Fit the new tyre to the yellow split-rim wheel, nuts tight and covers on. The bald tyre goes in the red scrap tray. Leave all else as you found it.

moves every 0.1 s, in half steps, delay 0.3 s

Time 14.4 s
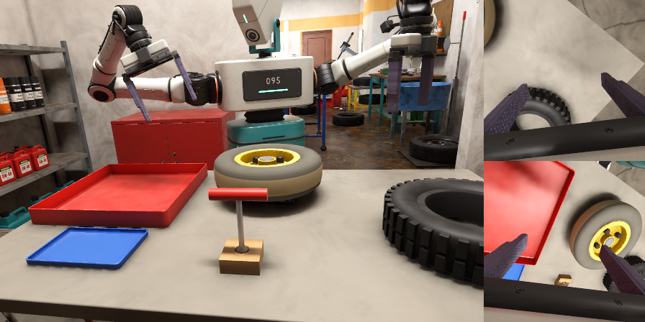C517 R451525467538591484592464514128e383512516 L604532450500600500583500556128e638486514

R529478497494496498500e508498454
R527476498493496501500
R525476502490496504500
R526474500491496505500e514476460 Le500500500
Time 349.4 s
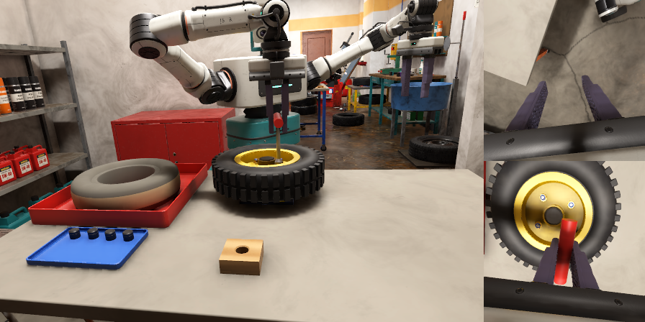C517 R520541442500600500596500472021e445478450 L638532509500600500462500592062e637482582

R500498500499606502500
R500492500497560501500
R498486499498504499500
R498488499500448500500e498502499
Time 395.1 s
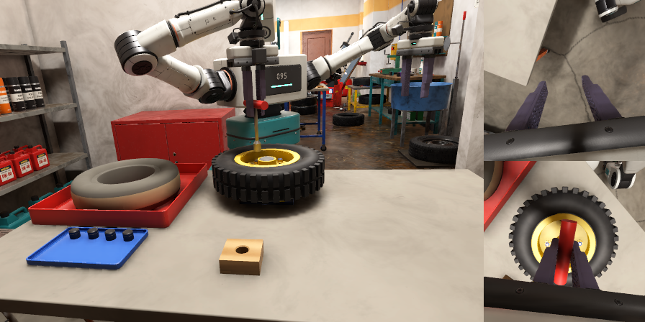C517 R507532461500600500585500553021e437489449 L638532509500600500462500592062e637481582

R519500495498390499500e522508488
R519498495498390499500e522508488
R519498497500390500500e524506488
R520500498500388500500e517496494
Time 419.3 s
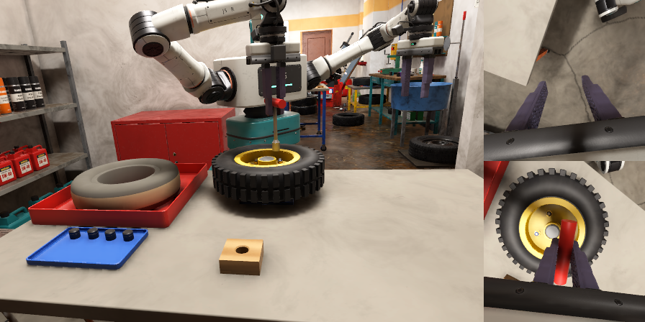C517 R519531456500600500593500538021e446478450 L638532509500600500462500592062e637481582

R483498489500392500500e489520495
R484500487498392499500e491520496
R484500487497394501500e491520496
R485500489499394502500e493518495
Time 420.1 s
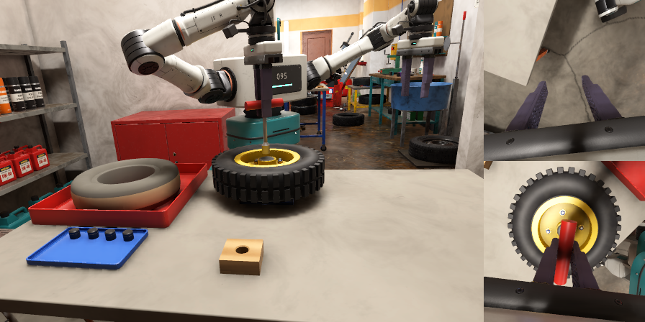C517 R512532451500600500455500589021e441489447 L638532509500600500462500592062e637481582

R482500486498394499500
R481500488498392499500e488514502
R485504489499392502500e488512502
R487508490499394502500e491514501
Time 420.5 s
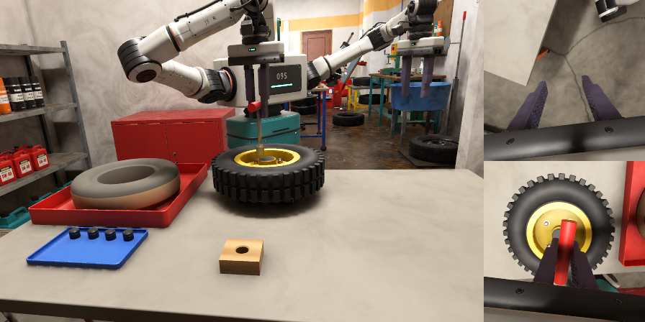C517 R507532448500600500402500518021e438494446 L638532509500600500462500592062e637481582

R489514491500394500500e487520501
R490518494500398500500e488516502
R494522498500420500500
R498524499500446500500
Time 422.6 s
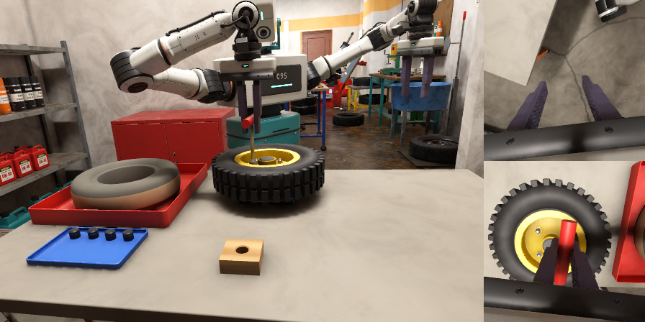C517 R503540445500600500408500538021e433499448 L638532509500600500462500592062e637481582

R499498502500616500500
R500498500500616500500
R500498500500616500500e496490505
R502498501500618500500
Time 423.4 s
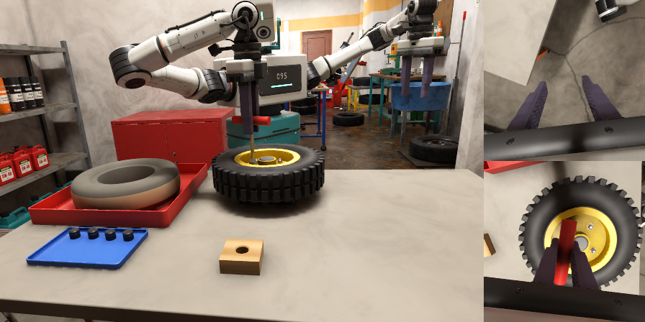C517 R503541445500600500567500574021e432496449 L638532509500600500462500592062e637481582

R500498500498616499500
R500498500500616500500
R501500498500616500500e498488506
R500500500500616500500
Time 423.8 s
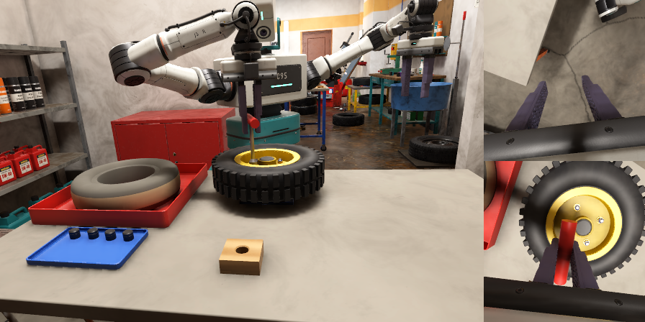C517 R503541445500600500600500505021e432495450 L638532509500600500462500592062e637481582

R500498500500608500500
R500492500500562500500
R500486500500504500500
R500488500498448499500
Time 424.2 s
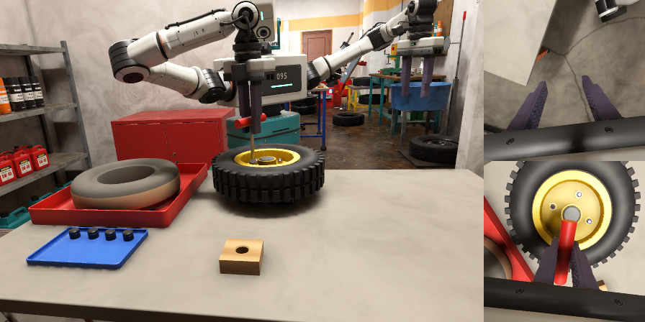C517 R503541445500600500567500425021e431493451 L638532509500600500462500592062e637481582

R500496500498406499500
R499500502499388502500e501502498
R499500502501386503500
R500498500500388500500
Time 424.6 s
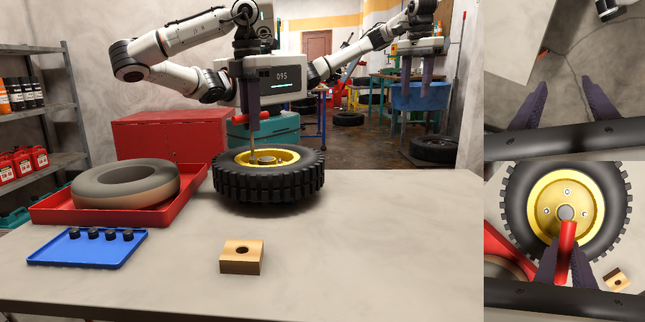C517 R503539445501600500567499426021e431494450 L638532509500600500462500592062e637481582

R500498500500388500500
R500500500500386500500e501502498
R500500500499386502500
R498498499500386500500
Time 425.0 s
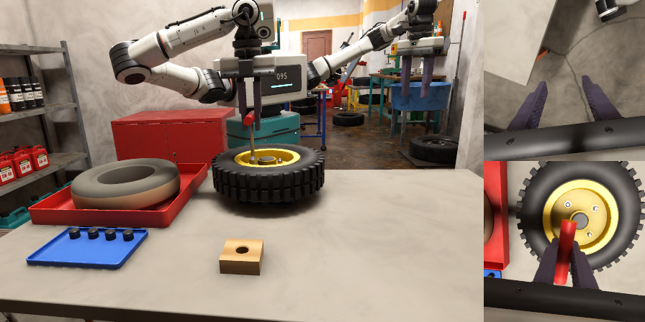C517 R503539445500600500600500493021e432494450 L638532509500600500462500592062e637481582

R498498499500386500500
R500500500500386500500e501504498
R500500500500386500500
R500498500500386500500
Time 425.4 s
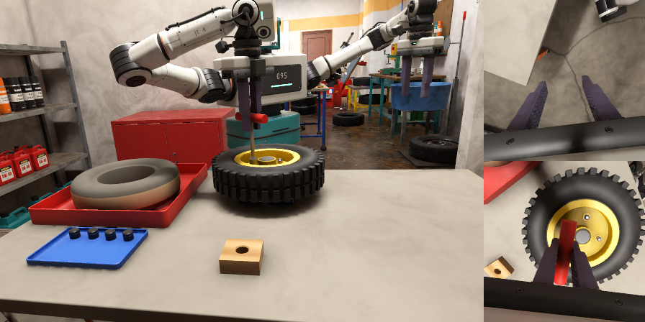C517 R503539445500600500569500573021e432496449 L638532509500600500462500592062e637481582

R500498500498386499500
R500500500498386499500e503504499
R500500500499386502500
R501498498500386500500
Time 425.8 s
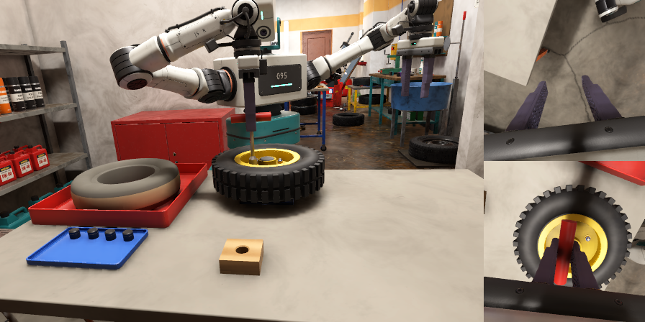C517 R503539445500600500488500599021e433497448 L638532509500600500462500592062e637481582

R501498498500386500500e501504498
R500500500500386500500
R502498501500386500500
R502500501500386500500e501504498
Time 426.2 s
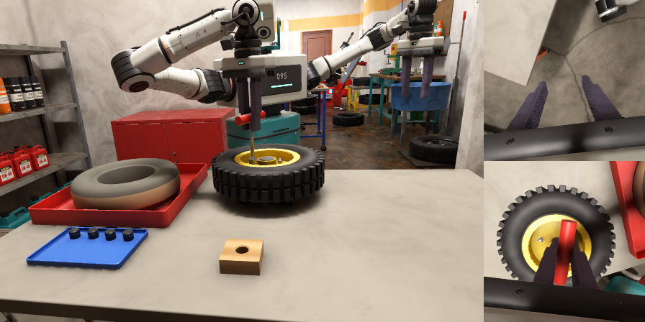C517 R503539445500600500410500544021e433499448 L638532509500600500462500592062e637481582

R500500500500386500500
R500498500500386500500
R500500500500392500500
R500506500500434500500
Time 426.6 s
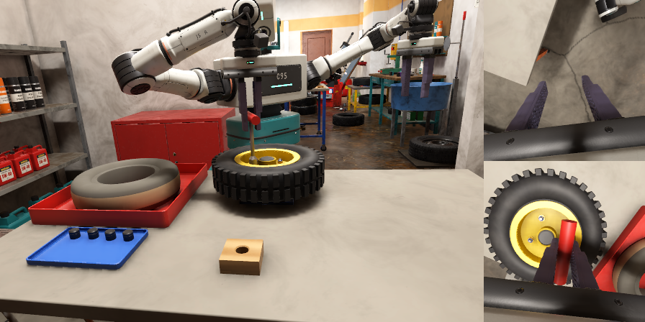C517 R503539445500600500409500459021e434500447 L638532509500600500462500592062e637481582

R499512502500478500500
hold
hold
hold
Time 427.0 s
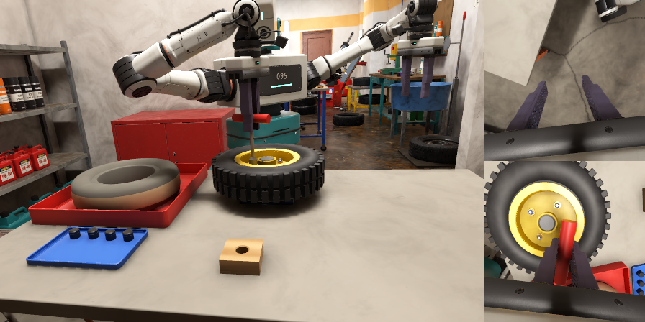C517 R503540445500600500450500413021e434502447 L638532509500600500462500592062e637481582

R500500500500550500500e496488505
R500500500500600500500
R500498500500614500500
R500498500500614500500
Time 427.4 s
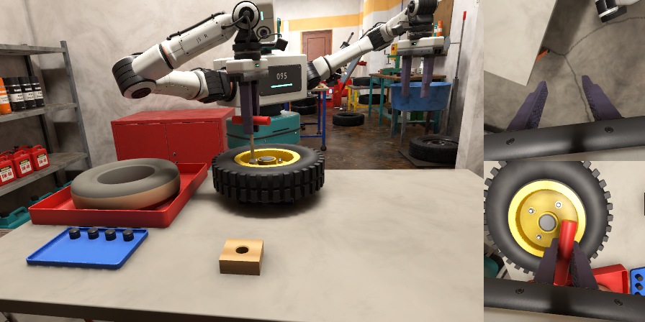C517 R503541445500600500446500416021e434501447 L638532509500600500462500592062e637481582

R500498500500616500500
R500498500500616500500e494492504
R500498500500616500500
R500498500500616500500
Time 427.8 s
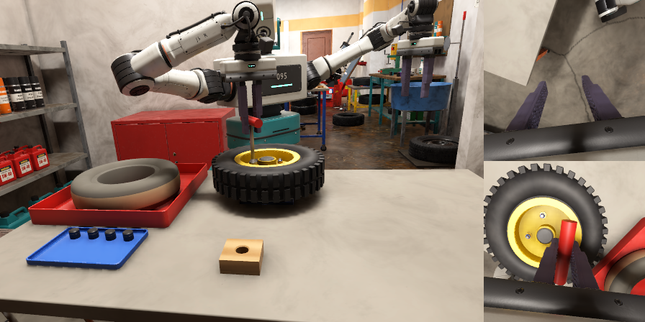C517 R503541445500600500401500488021e433501447 L638532509500600500462500592062e637481582

R500498500500616500500
R500498500500618500500e496488505
R500498500500618500500
R500498500500616500500
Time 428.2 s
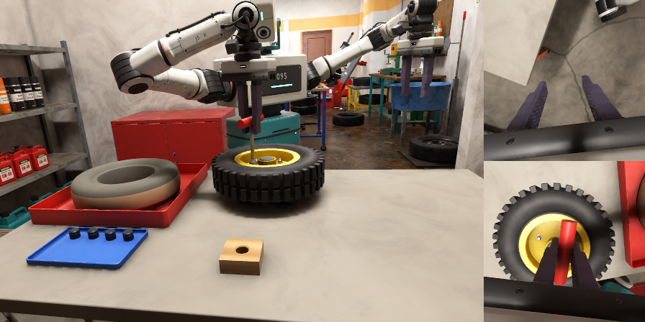C517 R503541445500600500421500562021e433499448 L638532509500600500462500592062e637481582

R500500500500616500500
R500500500498616499500
R502500501498616499500e496490505
R500500500500616500500
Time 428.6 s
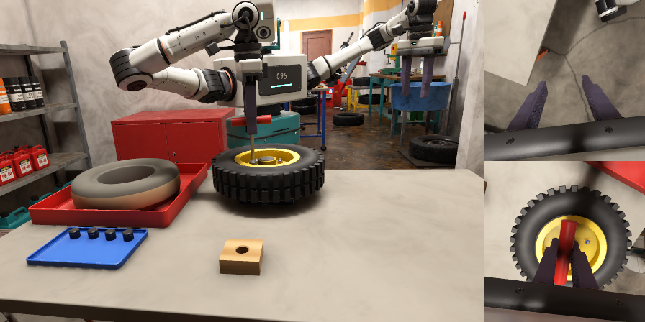C517 R503541445500600500511500599021e432498449 L638532509500600500462500592062e637481582

R500500500500616500500
R500500500500616500500
R500500500500616500500e498488506
R500500500500616500500
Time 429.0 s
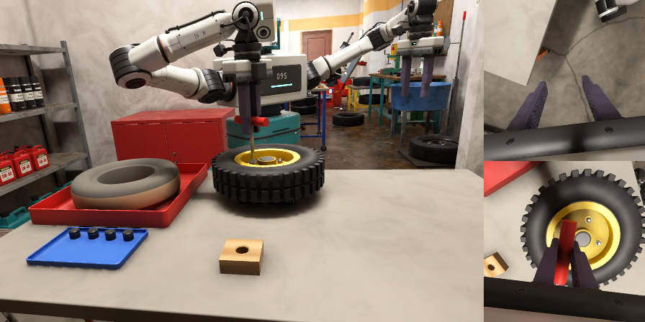C517 R503541445500600500584500554021e432496449 L638532509500600500462500592062e637481582

R500498500500616500500
R500498500500616500500
R500498500500618500500e498490504
R500498500500608500500
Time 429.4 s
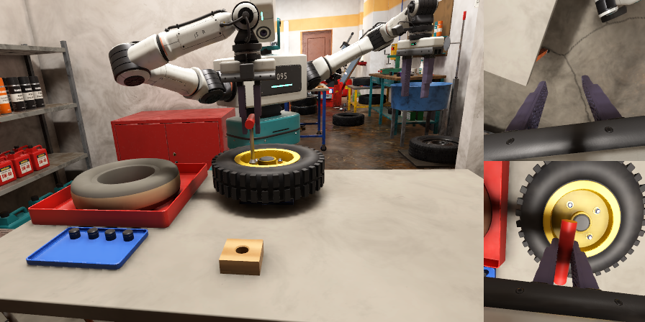C517 R503541445500600500595500468021e431495450 L638532509500600500462500592062e637481582

R500492500499560502500
R500486500499504502500
R500488500500448500500
R500496500500406500500
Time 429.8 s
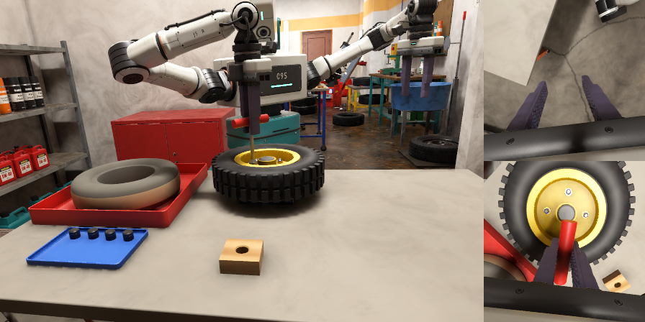C517 R503541445500600500546500411021e431494451 L638532508500600500462500592062e637481582

R500500500500390500500e501504498
R499500502500386500500
R499498502500386500500
R500498500500386500500
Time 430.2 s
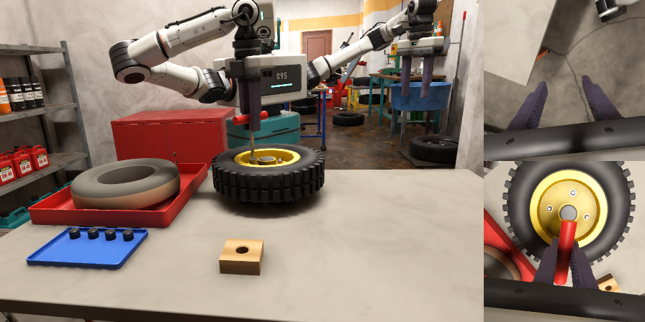C517 R503539445500600500572500430021e432494450 L638532509500600500462500592062e637481582

R501500498500386500500e501504498
R498500499499388502500
R498498499499388502500
R500498500500386500500e501504498
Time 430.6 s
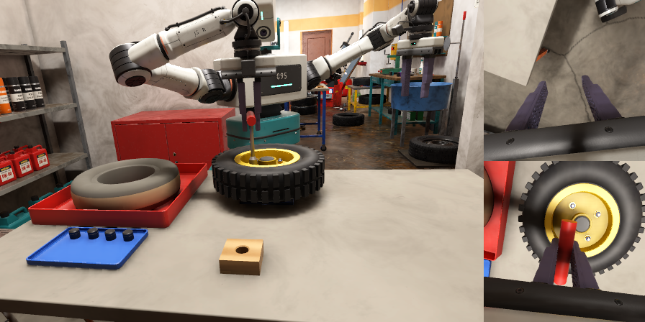C517 R503539445500600500598500522021e432496449 L638532509500600500462500592062e637481582

R500500500500384500500
R500500500500386500500
R500500500500386500500
R500498500500386500500e500500500
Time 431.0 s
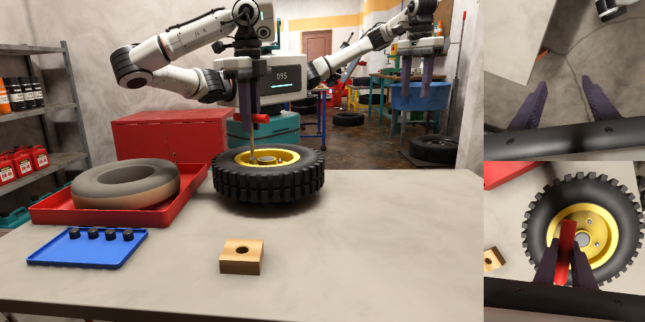C517 R503539445500600500546500589021e433497449 L638532509500600500462500592062e637481582

R500500500500386500500
R500500500500386500500
R500500500500386500500
R500500500500386500500
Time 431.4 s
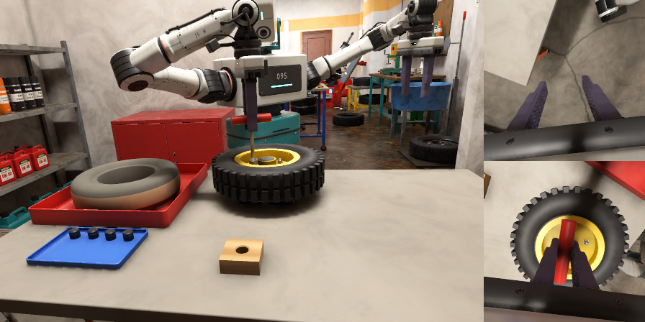C517 R503539445500600500461500592021e433498448 L638532509500600500462500592062e637481582

R500500500500386500500e500500500
R500500500500386500500
R500498500500386500500
R500500500500386500500
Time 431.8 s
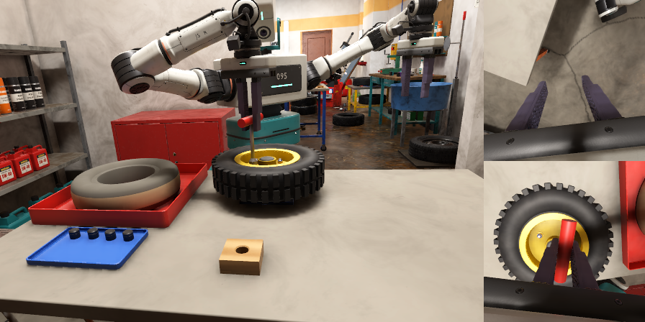C517 R503539445500600500404500528021e434499448 L638532509500600500462500592062e637481582

R500500500500386500500
R500500500500392500500e505502498
R500506500500434500500
R500512500500478500500
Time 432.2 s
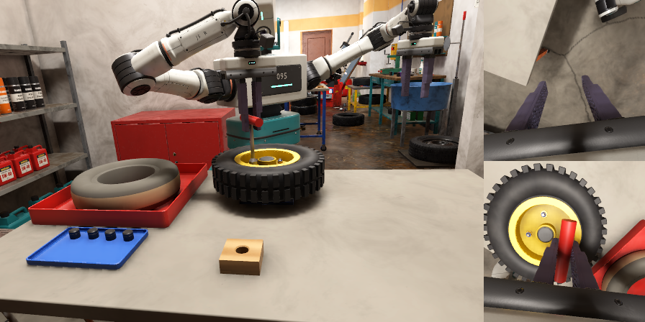C517 R503539445500600500417500444021e434502447 L638532509500600500462500592062e637481582

R500510500
hold
hold
R500502500500550500500
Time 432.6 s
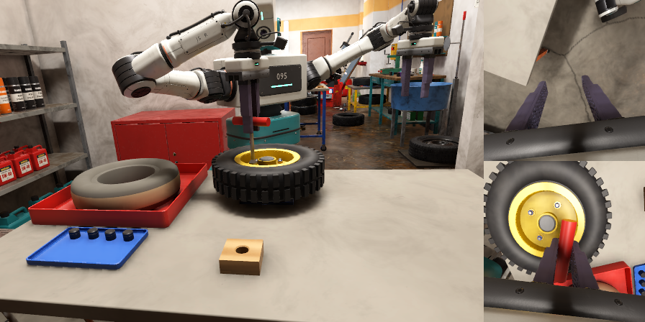C517 R503540445500600500446500416021e434502447 L638532509500600500462500592062e637481582

R500498500500600500500
R500498500500616500500e497492503
R500498500500616500500
R500498500500616500500
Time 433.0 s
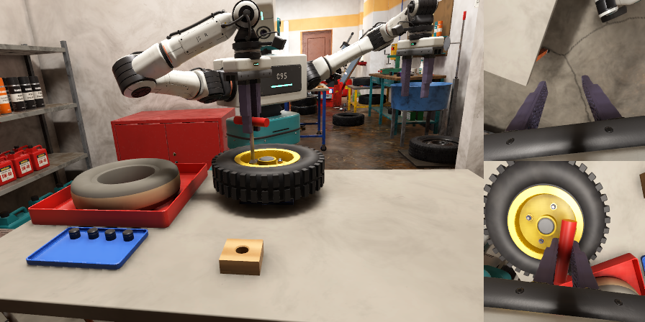C517 R503540445500600500419500441021e434502447 L638532509500600500462500592062e637481582

R500498500500616500500e494492504
R500498500500616500500
R500498500500616500500
R500498500500616500500e496488505
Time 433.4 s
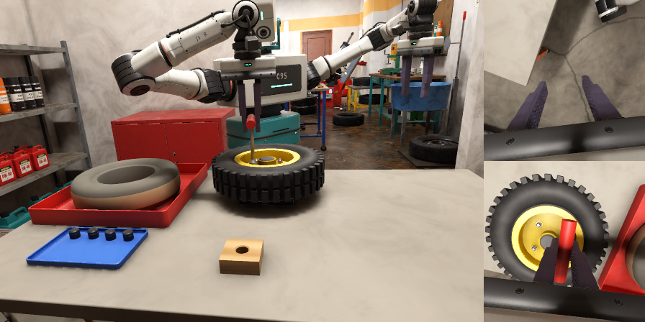C517 R503540445500600500401500515021e434501447 L638532509500600500462500592062e637481582

R500498500500616500500
R500498500500616500500
R500498500500616500500
R500498500500616500500
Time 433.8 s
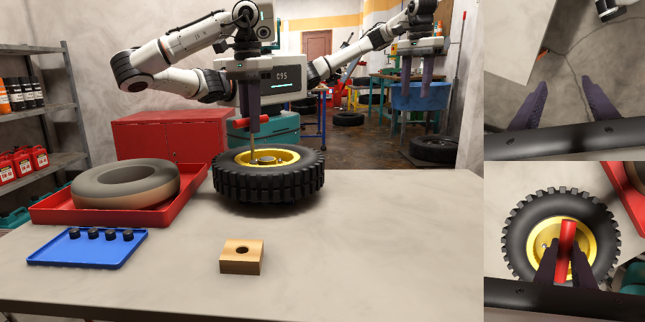C517 R503540445500600500460500592021e433498448 L638532509500600500462500592062e637481582

R500498500500618500500e496490505
R500498500500618500500
R502498501500616500500
R502498501500616500500
